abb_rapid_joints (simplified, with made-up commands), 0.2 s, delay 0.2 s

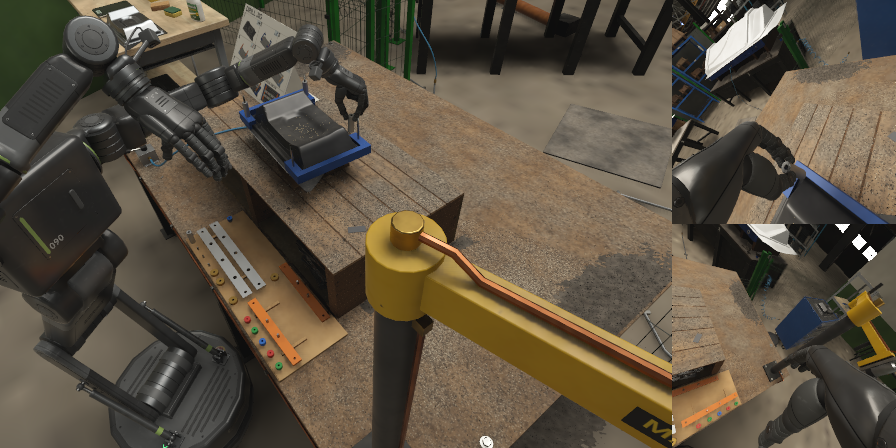R joints 130 3 -80 72 -90 101 -111, 432 71 638, 0 0 -100, 100 0 0, 96, tips 15 -12 123, 21 106 124, 4 106 125, -13 107 122, -28 104 102. L joints 88 63 -58 62 65 -81 14, 549 573 439, -1 -1 -100, -94 -35 1, 8, tips 15 -32 124, 24 -55 126, 7 -57 125, -10 -42 56, -22 -42 51. Torso joints 378. Base. Camera 885 -399 1090, -27 63 -73, 94 33 -5
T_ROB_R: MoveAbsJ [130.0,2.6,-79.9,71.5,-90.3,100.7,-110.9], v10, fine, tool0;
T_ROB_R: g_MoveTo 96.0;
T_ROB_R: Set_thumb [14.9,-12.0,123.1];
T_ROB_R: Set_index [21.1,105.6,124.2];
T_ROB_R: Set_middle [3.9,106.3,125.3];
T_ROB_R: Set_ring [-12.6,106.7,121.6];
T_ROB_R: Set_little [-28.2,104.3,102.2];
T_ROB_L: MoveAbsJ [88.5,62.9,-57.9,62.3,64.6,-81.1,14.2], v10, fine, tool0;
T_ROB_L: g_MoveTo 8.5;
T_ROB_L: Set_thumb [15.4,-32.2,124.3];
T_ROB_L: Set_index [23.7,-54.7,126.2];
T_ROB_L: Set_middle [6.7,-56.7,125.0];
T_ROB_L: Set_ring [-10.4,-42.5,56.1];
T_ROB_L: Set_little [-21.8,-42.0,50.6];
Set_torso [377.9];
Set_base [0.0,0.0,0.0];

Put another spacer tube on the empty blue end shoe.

T_ROB_R: MoveAbsJ [129.9,2.7,-79.9,71.8,-90.3,100.7,-110.7], v10, fine, tool0;
T_ROB_L: MoveAbsJ [95.2,59.5,-60.1,46.5,61.6,-79.3,7.3], v400, fine, tool0;
T_ROB_L: g_MoveTo 0.0;
T_ROB_L: Set_thumb [18.8,-46.3,120.2];
T_ROB_L: Set_index [21.0,-43.4,121.9];
T_ROB_L: Set_middle [6.4,-52.4,123.3];
T_ROB_L: Set_ring [-10.2,-42.4,56.3];
T_ROB_L: Set_little [-21.3,-41.5,51.4];
Set_torso [379.1];
Set_base [0.0,-0.2,0.0];
